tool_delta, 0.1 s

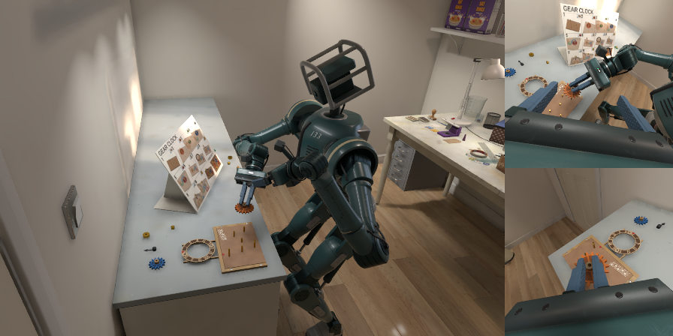R -13 685 979, -23 57 -79, -96 -1 28, 14. L 68 538 921, -49 55 68, 76 -11 65, 110. Base. Camera 836, 1 49 87, 100 -2 0

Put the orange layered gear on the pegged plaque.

R503491551503501498486 L500500500500500500500 B500500500
